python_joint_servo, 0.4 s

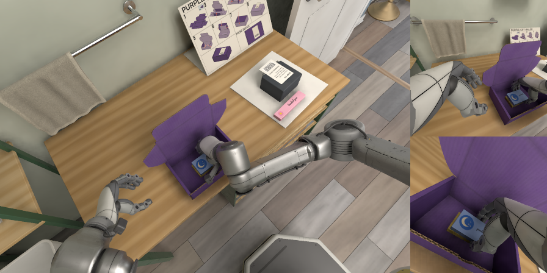R joints 46 21 -62 100 15 -88 75, 635 1 839, 0 0 -100, 100 -1 0, 54, tips 13 16 134, 25 86 135, 7 87 135, -11 86 131. L joints 35 70 -37 122 64 -47 65, 623 234 1004, -4 -57 -82, -100 7 0, 49, tips 13 -18 134, 25 -83 135, 7 -84 135, -11 -85 132. Torso joints 735. Base. Camera 365 145 1627, 40 -21 -89, -62 -78 -9
right.servo_j([0.799, 0.373, -1.085, 1.753, 0.256, -1.539, 1.312])
right.gripper.move(0.054)
right.move_thumb(0.013, 0.016, 0.134)
right.move_index(0.025, 0.086, 0.135)
right.move_middle(0.007, 0.087, 0.135)
right.move_ring(-0.011, 0.086, 0.131)
left.servo_j([0.607, 1.214, -0.651, 2.123, 1.123, -0.817, 1.132])
left.gripper.move(0.049)
left.move_thumb(0.013, -0.018, 0.134)
left.move_index(0.025, -0.083, 0.135)
left.move_middle(0.007, -0.084, 0.135)
left.move_ring(-0.011, -0.085, 0.132)
torso.move(0.735)
base.move(0.000, 0.000, 0.000)

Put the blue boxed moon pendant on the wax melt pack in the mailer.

right.gripper.move(0.053)
right.move_thumb(0.013, 0.015, 0.134)
right.move_index(0.025, 0.087, 0.135)
right.move_middle(0.007, 0.088, 0.135)
right.move_ring(-0.011, 0.087, 0.131)
left.servo_j([0.606, 1.214, -0.651, 2.124, 1.121, -0.816, 1.133])
left.move_index(0.025, -0.083, 0.136)
